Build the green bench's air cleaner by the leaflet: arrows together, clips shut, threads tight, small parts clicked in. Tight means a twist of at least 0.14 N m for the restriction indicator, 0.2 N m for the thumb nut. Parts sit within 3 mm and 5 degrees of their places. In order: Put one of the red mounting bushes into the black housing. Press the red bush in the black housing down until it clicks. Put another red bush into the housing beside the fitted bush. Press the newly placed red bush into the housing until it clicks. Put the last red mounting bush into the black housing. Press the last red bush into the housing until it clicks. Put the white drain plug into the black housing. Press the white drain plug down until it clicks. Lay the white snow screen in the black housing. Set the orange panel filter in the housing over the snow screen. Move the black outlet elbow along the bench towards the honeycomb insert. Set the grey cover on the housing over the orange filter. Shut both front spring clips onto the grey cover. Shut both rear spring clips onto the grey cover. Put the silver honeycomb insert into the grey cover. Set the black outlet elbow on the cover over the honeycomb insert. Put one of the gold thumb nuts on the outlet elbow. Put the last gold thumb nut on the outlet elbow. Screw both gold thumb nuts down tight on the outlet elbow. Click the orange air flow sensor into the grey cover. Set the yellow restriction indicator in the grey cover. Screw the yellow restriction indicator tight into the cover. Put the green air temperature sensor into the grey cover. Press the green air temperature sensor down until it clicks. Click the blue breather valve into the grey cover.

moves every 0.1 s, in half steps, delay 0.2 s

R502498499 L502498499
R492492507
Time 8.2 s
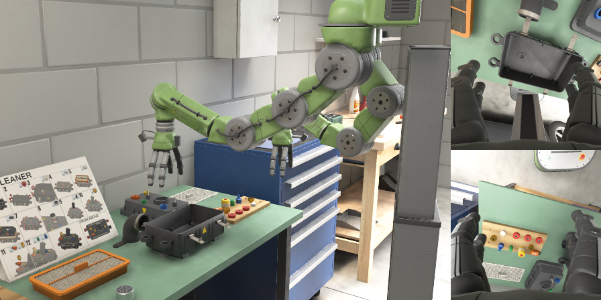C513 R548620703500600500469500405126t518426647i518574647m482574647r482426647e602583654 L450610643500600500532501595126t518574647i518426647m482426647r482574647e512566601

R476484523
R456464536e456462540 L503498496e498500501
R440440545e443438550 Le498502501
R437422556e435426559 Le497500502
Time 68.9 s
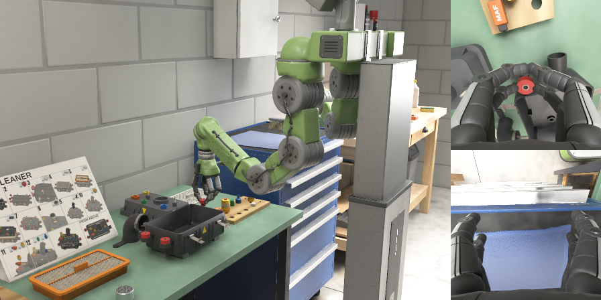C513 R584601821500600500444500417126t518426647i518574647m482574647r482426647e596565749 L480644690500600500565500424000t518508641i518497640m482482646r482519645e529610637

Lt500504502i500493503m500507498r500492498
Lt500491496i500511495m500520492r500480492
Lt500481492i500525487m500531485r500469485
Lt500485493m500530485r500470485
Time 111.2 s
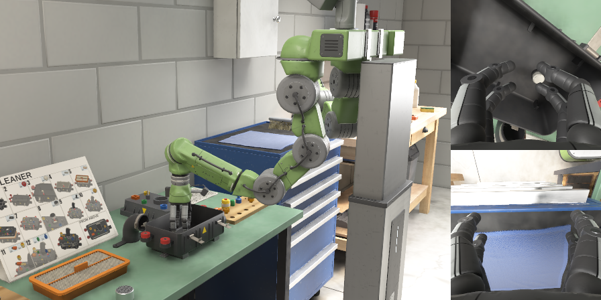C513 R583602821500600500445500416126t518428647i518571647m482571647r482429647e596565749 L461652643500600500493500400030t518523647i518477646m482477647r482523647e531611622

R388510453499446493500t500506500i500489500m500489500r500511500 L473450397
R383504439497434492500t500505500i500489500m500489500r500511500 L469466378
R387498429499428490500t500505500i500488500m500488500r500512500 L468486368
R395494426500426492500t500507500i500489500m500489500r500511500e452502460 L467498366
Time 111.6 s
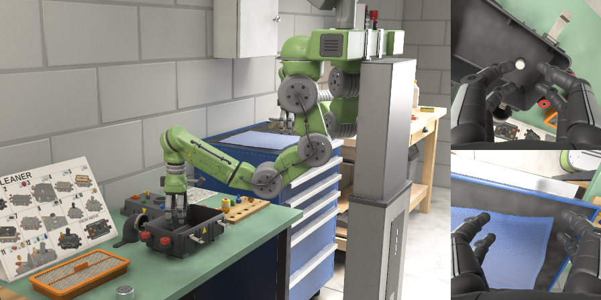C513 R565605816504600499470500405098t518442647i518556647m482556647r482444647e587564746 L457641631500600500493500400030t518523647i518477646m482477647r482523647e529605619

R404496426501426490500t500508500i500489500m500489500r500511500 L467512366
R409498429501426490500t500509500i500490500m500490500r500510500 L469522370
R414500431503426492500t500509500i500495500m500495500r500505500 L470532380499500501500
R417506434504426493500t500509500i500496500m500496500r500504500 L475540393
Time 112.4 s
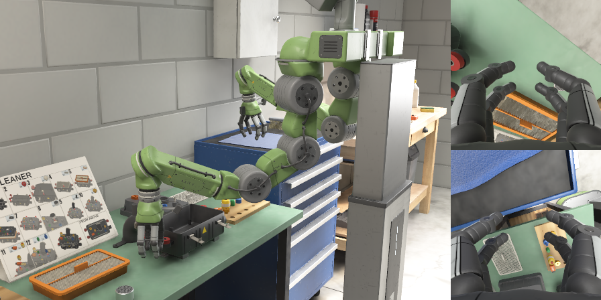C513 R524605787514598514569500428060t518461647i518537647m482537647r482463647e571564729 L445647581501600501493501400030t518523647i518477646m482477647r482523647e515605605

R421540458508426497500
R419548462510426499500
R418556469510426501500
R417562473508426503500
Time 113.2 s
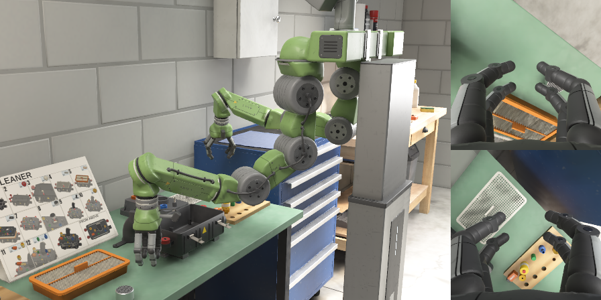C513 R488625771492594532596499527056t518464647i518535647m482535647r482465647e562578718 L444650578500600500493500400030t518523647i518477646m482477647r482523647e515605603

R418592506506438508500
R426582508506450508500
R445564510503464508500
R463546508501478507500
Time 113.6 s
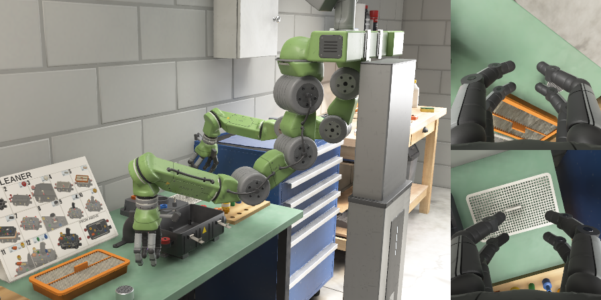C513 R469643770474592528572499570056t518464647i518535647m482535647r482464647e556584720 L444650578500600500493500400030t518523647i518477646m482477647r482523647e515605603

R483524508501488504500
R497508506
hold
hold
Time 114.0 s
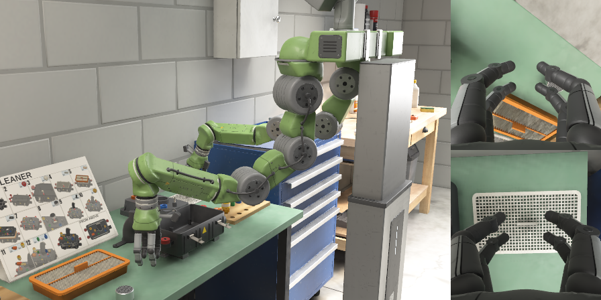C513 R459654771466591524557499582056t518464647i518535647m482535647r482464647e550585723 L444650578500600500493500400030t518523647i518477646m482477647r482523647e515605603

hold
hold
hold
R504498504 L503498503
R506498506
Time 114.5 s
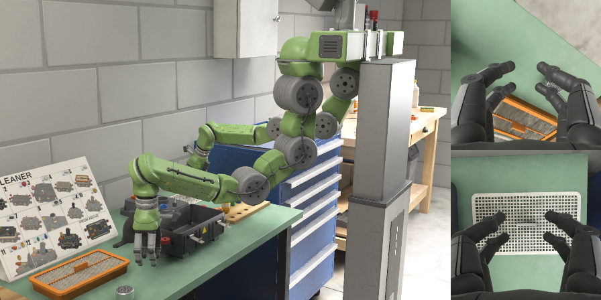C513 R459654771466591524557499582056t518464647i518535647m482535647r482464647e550585724 L444650578500600500493500400030t518523647i518477646m482477647r482523647e515605603

R504498504
hold
hold
R500508500
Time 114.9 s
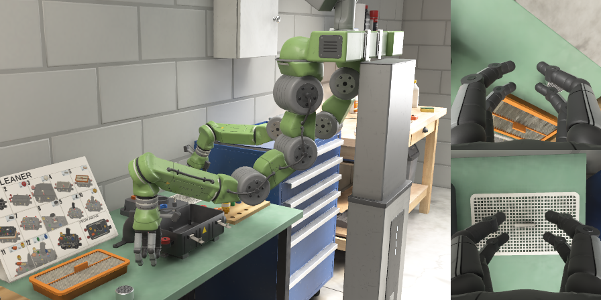C513 R460654772465591524557499582056t518464647i518535647m482535647r482464647e550585724 L444650578500600500493500400030t518523647i518477646m482477647r482523647e515606604

R497516500
R497522500499502501500
R496522501
R493530507
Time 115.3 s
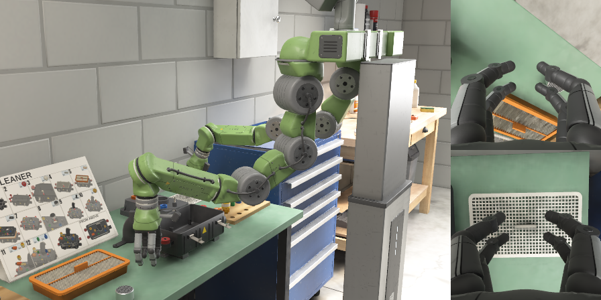C513 R459656772466591524557500582056t518464647i518535647m482535647r482464647e550585724 L444650578500600500493500400030t518523647i518477646m482477647r482523647e515606604

R487534510
R492530508e480502511 Le497498500
R496516504e489506506
R501506501e496508501 L504498501e497500500
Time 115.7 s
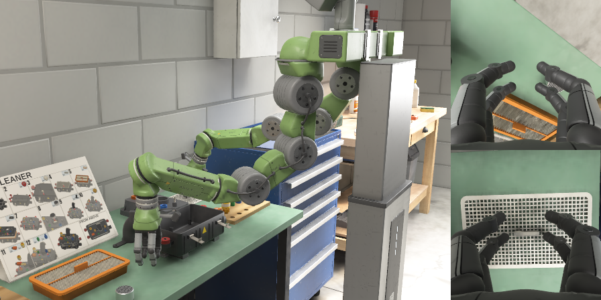C513 R456663773466591524558500582056t518464647i518535647m482535647r482464647e546585726 L444650578500600500493500400030t518523647i518477646m482477647r482523647e515606604

hold
hold
Rm500501500
hold
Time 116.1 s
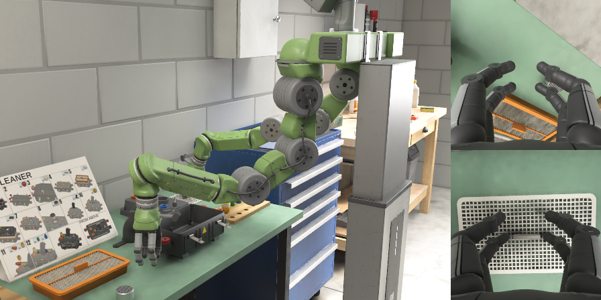C513 R456665774465591524558500582056t518464647i518535647m482535647r482464647e545586727 L444650578500600500493500400030t518523647i518477646m482477647r482523647e515606604

hold
R501500501t500505500i500494500m500494500r500506500
R501502501t500511500i500489500m500488500r500511500
Rt500512500i500488500m500488500r500512500
Rt500512500i500487500m500488500r500512500
Rt500512500i500487500m500500499r500501500
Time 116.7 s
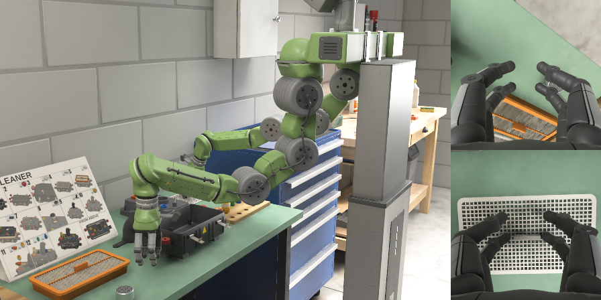C513 R456665774465591524558500582046t518469647i518531647m482532647r482469647e544586727 L444650578500600500493500400030t518523647i518477646m482477647r482523647e515605604

Rt500503499i500495498m500492498r500508498
Rt500512494i500480490m500473490r500527490
Rt500524486i500465477m500454477r500545476
Rt500531480i500458468m500444464r500555463
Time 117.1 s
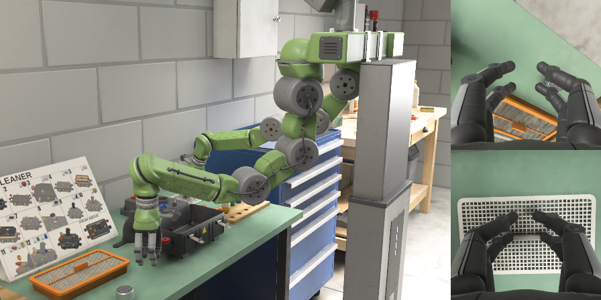C513 R456665774465591524558500582018t518482646i518517647m482529647r482473647e544586727 L444650578500600500493500400030t518523647i518477646m482477647r482523647e515606604

R506498500t500522485i500471478m500445464
R506480497t500516490i500479486m500450472r500549471
R504456493t500510494i500487492m500458479r500542479
R501428473t500503498i500495498m500466486r500534486
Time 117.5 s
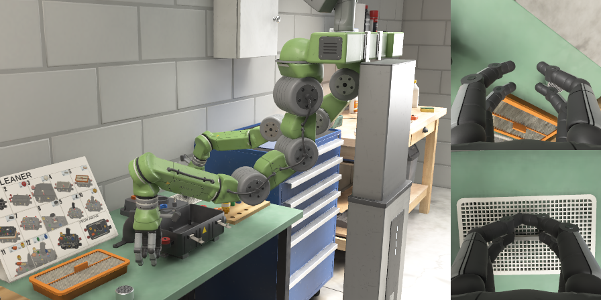C513 R456665774465591524558500582000t518492641i518501637m482527646r482474646e545586727 L444650578500600500493500400030t518523647i518477646m482477647r482523647e515606604

R506416446t500497501i500504502m500475492r500525492
R507418414t500490503i500513505m500484496r500515496
R507430388t500485504i500521507m500494499r500505499
R506446373t500495501i500508503m500484495r500516495
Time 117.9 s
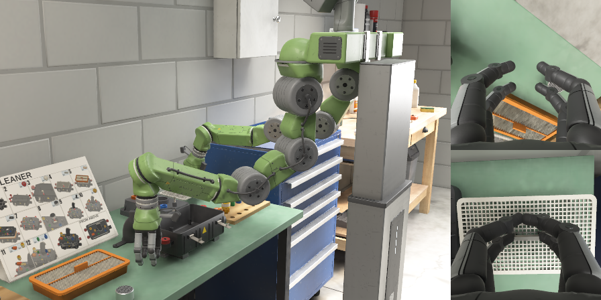C513 R456653768465590524558500582000t518490641i518502638m482527646r482474647e549586722 L444650578500600500493500400030t518523647i518477646m482477647r482523647e515605604

R506458367t500516493i500480489m500462484r500538483
R506468364t500533481i500458470m500446466r500554465
R509476361499498499500t500528483i500463472m500445464r500555463
R507482360t500517489i500477484m500448467r500553466
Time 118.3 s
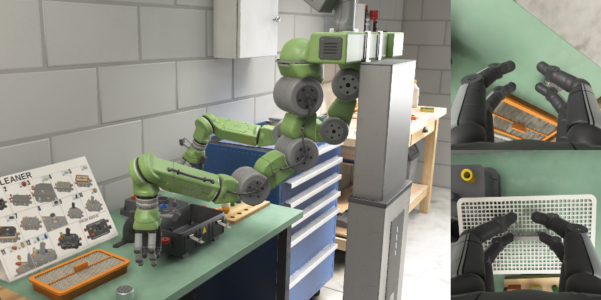C513 R457641744465590525558500582010t518485642i518511642m482527646r482473647e554588710 L444650578500600500493500400030t518523647i518477646m482477647r482523647e515605604

R507486360t500511494i500485492m500454476r500546475
R507490360t500505498i500493497m500462483r500538482
R508494361t500498500i500501501m500470489r500530488 L503498500
R507494360t500492503i500509505m500480494r500521494
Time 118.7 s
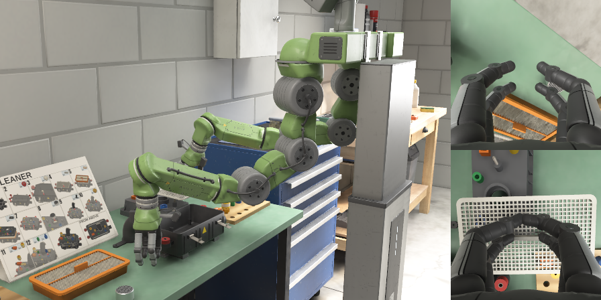C513 R458637715465590524557500582000t518492639i518502637m482527646r482474646e557588699 L444650578500600500493500400030t518523647i518477646m482477647r482523647e515605604

R508498361t500486505i500518508m500490498r500510498
R508502361t500493503i500511505m500485496r500515496
R508502364t500513494i500484490m500463483r500537483
R508502373t500531482i500461471m500446466r500554465
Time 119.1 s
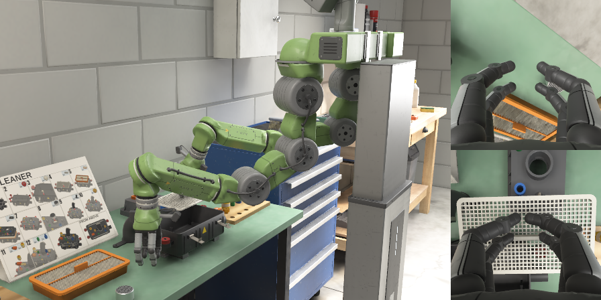C513 R459636686465591524557500582010t518484643i518510642m482528647r482473647e557587687 L444650578500600500493500400030t518523647i518477646m482477647r482523647e515606604

R509504387t500528482i500463471m500445463r500555462
R506504415t500517490i500478485m500448468r500552467
R504502445t500511494i500486492m500454476r500546475
R504500473t500504498i500494497m500462483r500538482
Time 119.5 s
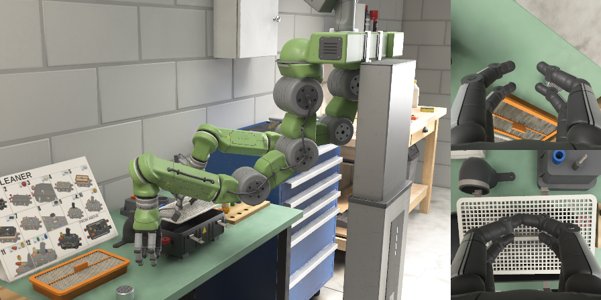C513 R461637659466591524557500582000t518492639i518501636m482527646r482474646e553585675 L444650578500600500493500400030t518523647i518477646m482477647r482523647e515606604

Rt500498501i500501502m500470489r500530489
Rt500492503i500510505m500480494r500520494
Rt500486505i500519508m500490498r500510498
Rt500493503i500511505m500485496r500516496
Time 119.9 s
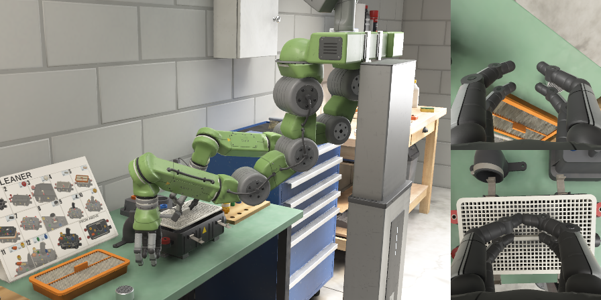C513 R461638651465591524557500582000t518490640i518502637m482527646r482474646e552583671 L444650578500600500493500400030t518523647i518477646m482477647r482523647e515606604

Rt500513494i500483491m500463484r500537483
R503496500t500531482i500461471m500447466r500554465
Rt500528482i500463471m500445463r500555462
Rt500517490i500478484m500447467r500552466
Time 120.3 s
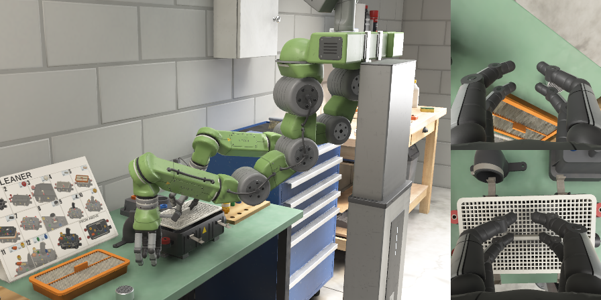C513 R461638651465591524557500582011t518484642i518511642m482528647r482473647e552583671 L444650578500600500493500400030t518523647i518477646m482477647r482523647e515606604

R503498500t500510495i500486492m500454476r500546475
Rt500504498i500494497m500462483r500538482
Rt500498501i500502501m500470489r500530488
Rt500492503i500510505m500480494r500520494
Rt500486505i500518508m500490498r500510498
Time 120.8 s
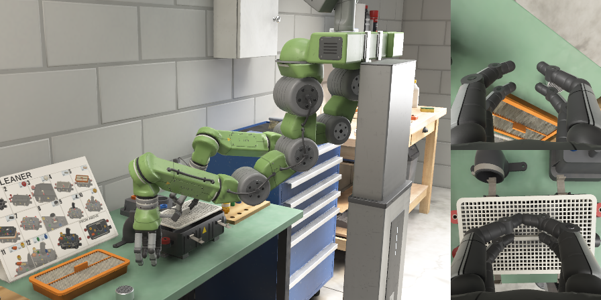C513 R461638651465591524557500582000t518491639i518502637m482527646r482474646e552583671 L444650578500600500493500400030t518523647i518477646m482477647r482523647e515606604

Rt500494503i500509504m500482495r500518495
Rt500514493i500482489m500461482r500539481
Rt500532482i500460470m500445465r500555464
Ri500465473m500445463r500555462
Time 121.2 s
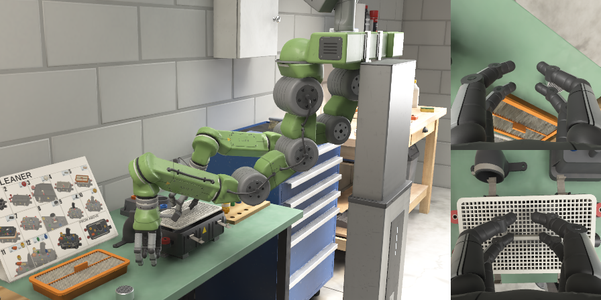C513 R461638651465591524557500582017t518481643i518514643m482528647r482473647e552583671 L444650578500600500493500400030t518523647i518477646m482477647r482523647e515606604

Rt500516491i500479486m500448468r500551468
Rt500510495i500487493m500455476r500545476
Rt500503498i500494498m500462483r500537483
Rt500497501i500502502m500471489r500529489
Rt500491503i500511505m500481494r500519494
Rt500486505i500519508m500491498r500509498
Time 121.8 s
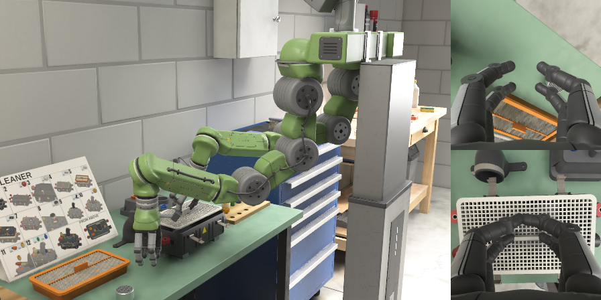C513 R461638651465591524557500582000t518491639i518502637m482527646r482474646e552583671 L444650578500600500493500400030t518523647i518477646m482477647r482523647e515606604

Rt500491504i500513506m500487497r500513497
Rt500513495i500484492m500464485r500535485
Rt500531483i500461472m500448468r500552468
Rt500530482i500461470m500445464r500555463
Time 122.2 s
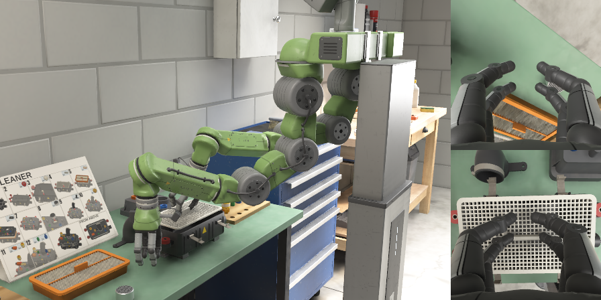C513 R461638651465591524557500582022t518479644i518517644m482528647r482473647e552583671 L444650578500600500493500400030t518523647i518477646m482477647r482523647e515606604

Rt500517489i500477483m500447466r500553465
Rt500511494i500485491m500454475r500547474
Rt500505497i500493496m500461482r500539481
Rt500498501i500501501m500469489r500531488
Rt500492503i500509505m500479494r500521493
Rt500486505i500518508m500489498r500511497
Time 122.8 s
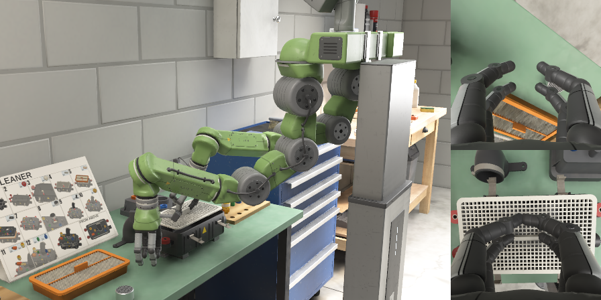C513 R461638651465591524557500582000t518491639i518502637m482527646r482474646e552583671 L444650578500600500493500400030t518523647i518477646m482477647r482523647e515606604

Rt500491504i500513506m500487497r500513497
Rt500511495i500486492m500464485r500535485
Rt500530483i500462473m500448468r500552468
Rt500530482i500462471m500444463r500555463
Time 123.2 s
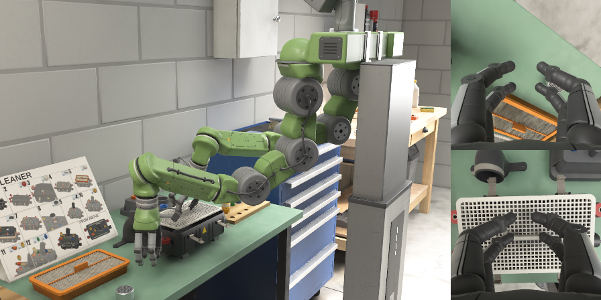C513 R461638651465591524557500582020t518480644i518516644m482528647r482473647e552583671 L444650578500600500493500400030t518523647i518477646m482477647r482523647e515606604

Rt500517490i500477484m500447466r500553466
R503498500497500500500t500511494i500485492m500454475r500547474
R504500501490500496500t500505497i500493497m500461482r500539481
R506502503486500494500t500498501i500501501m500469488r500531488
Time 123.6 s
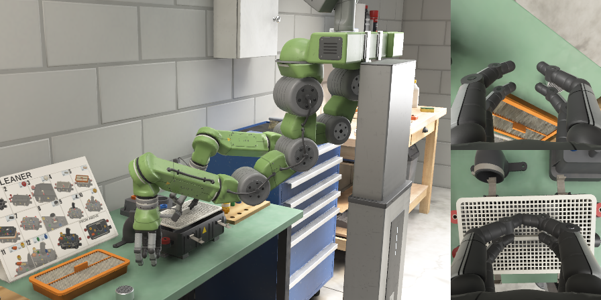C513 R461638651465591524557500582000t518492639i518501636m482527646r482474646e552583671 L444650578500600500493500400030t518523647i518477646m482477647r482523647e515606604

R504506504490500496500t500492503i500509504m500479493r500522493
R503510506t500487505i500518507m500489497r500511497
R501510507m500490497
R503510508t500510496i500488494m500466487r500533486
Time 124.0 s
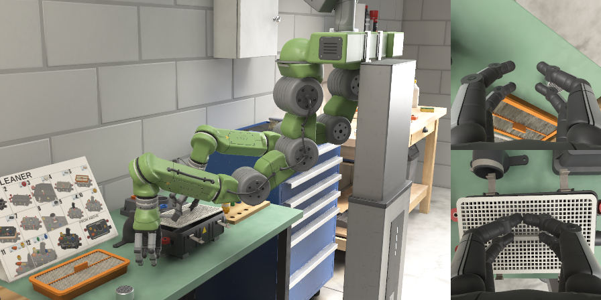C513 R461639651468593517557504582004t518486641i518506639m482528646r482474647e552584673 L444650578500600500493500400030t518523647i518477646m482477647r482523647e515606604

R503518506501500501500t500529484i500463475m500449470r500551469
R504528501506500503500t500531481i500460470m500444463r500555463
R504534496510500504500t500518489i500476483m500446465r500553465
R503538494511500503500t500511494i500485491m500453474r500547474
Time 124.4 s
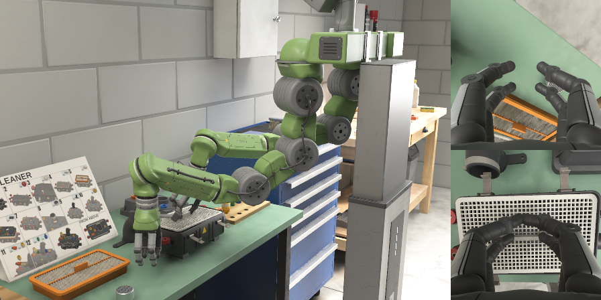C513 R461643653468593518557504582000t518492639i518501636m482527646r482474646e552585674 L444650578500600500493500400030t518523647i518477646m482477647r482523647e515606604

R503540497t500505497i500492496m500460481r500540481
R501534499t500499501i500500501m500468488r500531488
R503524500t500493503i500509505m500478493r500522493
R503512500t500487505i500517508m500488497r500512497
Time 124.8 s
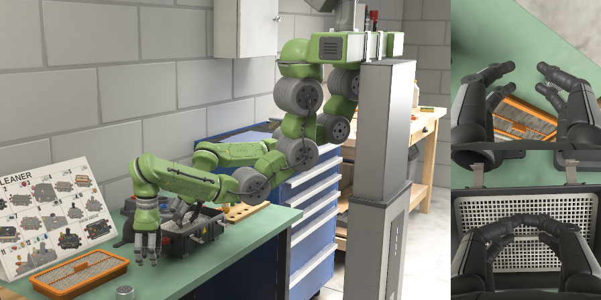C513 R461651652467591524557500582000t518491639i518502637m482527646r482474646e551587672 L444650578500600500493500400030t518523647i518477646m482477647r482523647e515606604

Ri500516507m500490498r500511498
Rt500509496i500488494m500467487r500533487
R504500501t500529484i500464474m500449470r500551469
Rt500531481i500460469m500444463r500555462
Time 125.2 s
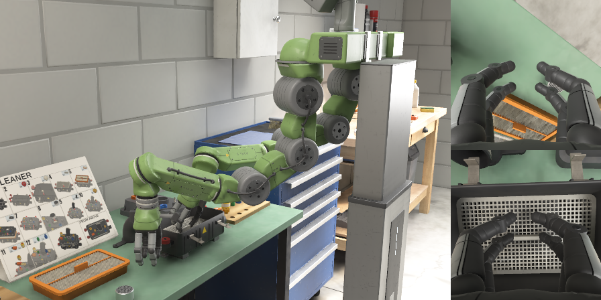C513 R461653652466591523557500582021t518479644i518516644m482528647r482473647e551588671 L444650578500600500493500400030t518523647i518477646m482477647r482523647e515606604

Rt500518489i500477483m500447466r500553465
Rt500511494i500485491m500453474r500546474
Rt500505498i500493497m500461482r500539482
Rt500498501i500501501m500469488r500530488
Rt500492503i500509505m500478494r500521494
Rt500486504i500518507m500489497r500511497
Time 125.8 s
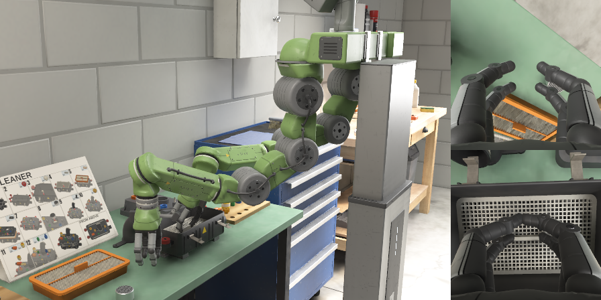C513 R461653652467591523557500582000t518491639i518502637m482527646r482474646e551589672 L444650578500600500493500400030t518523647i518477646m482477647r482523647e515606604

Rt500489504i500515506m500489497r500510497
Rt500510496i500488493m500466486r500533486
Rt500529485i500463475m500449470r500551470
Rt500531481i500460470m500445463r500555463
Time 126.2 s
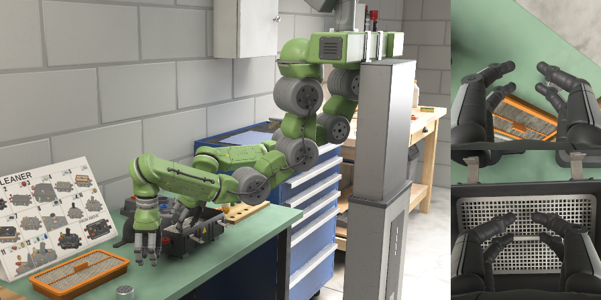C513 R461653652467591523557500582022t518479644i518516644m482528646r482473646e551588672 L444650578500600500493500400030t518523647i518477646m482477647r482523647e515606604

Rt500518489i500477483m500446466r500553465
R503498500t500512493i500485491m500453474r500547473
Rt500506497i500492497m500460482r500540481
Rt500499500i500500501m500468488r500531487
Rt500494502i500507504m500476492r500524492
Rt500492503i500511505m500480494r500520494
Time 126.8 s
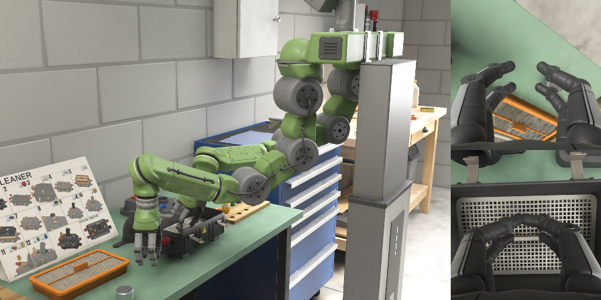C513 R461654652467591523557500582000t518491639i518502637m482527646r482474646e551589672 L444650578500600500493500400030t518523647i518477646m482477647r482523647e515606604

R503496500t500484505i500522507m500492498r500507498
Rt500479505i500528507m500503500r500495500
Rt500482504i500525505m500506500r500493500
Ri500515502m500507500r500493500
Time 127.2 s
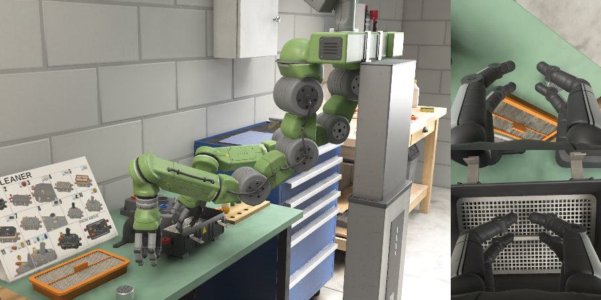C513 R461653652467591523557500582024t518478644i518517643m482528646r482473646e551588672 L444650578500600500493500400030t518523647i518477646m482477647r482523647e515606604

Rt500497500i500506500m500505500
Ri500501500m500502500r500498500 Lt500499500i500501500m500501500r500499500
R504484501t500501500i500499500 L500494514500508500500t500495500i500505500m500505500r500495500
R503462503m500499500 L497490534500520500500
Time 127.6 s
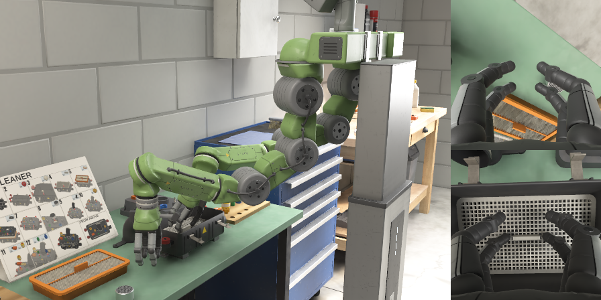C513 R461653652467591523557500582056t518464646i518536647m482535646r482466646e551588672 L444650578500600500493500400030t518523647i518477646m482477647r482523647e515606604

R506446514 L494484554500538500500t500496500i500505500m500505500r500495500
R511444534t500501500i500499500 L492480568500552500500t500494498i500509497m500509497r500490497
R520446565499500499500 L490478572501562501500t500499500i500501500m500501500r500499500
R525448596497500497500t500501500i500499500 L492478571501566501500i500500501
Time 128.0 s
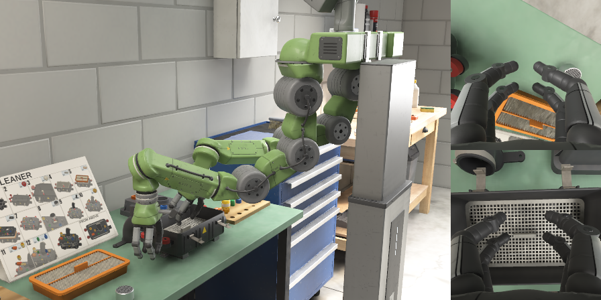C513 R462646653466591523557500582055t518465646i518535647m482534646r482466646e552587672 L443648586500600500474500403019t518518647i518482646m482482646r482518647e515605606

R533452617499500496500 L493480566500570500500r500503501
R534452624499500496500 L492480562500570500500m500499501
R534454624499500496500 L492480559501570501500
R534456627499500493500e527484552 L492482559501570501500e496488510
